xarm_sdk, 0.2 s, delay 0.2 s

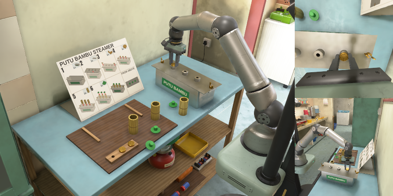R 635 -120 145, 0 -1 -100, 100 6 0, 28. Camera -256 1012 896, 57 -59 -57, -71 -70 2
arm.set_servo_cartesian([635.3, -119.9, 145.2, 179.8, 0.7, 93.7])
arm.set_gripper_position(215)

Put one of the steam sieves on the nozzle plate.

arm.set_gripper_position(370)
